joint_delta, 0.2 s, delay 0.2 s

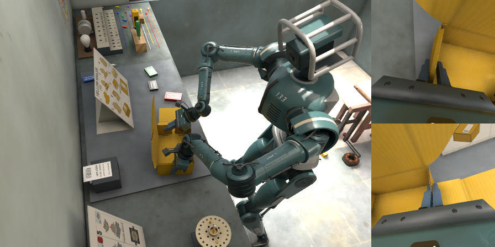R joints 80 32 -110 108 15 -70 103, 549 -102 64, 81 2 -58, 2 -100 -1, 2. L joints 90 31 -111 98 64 -62 76, 527 120 45, 38 -1 -93, -2 -100 0, 18. Torso joints 428. Base. Camera 545 847 1148, -6 -67 -74, -100 7 2

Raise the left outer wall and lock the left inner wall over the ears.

R479496487494446492527498 L509502488500509509499488 B500500500
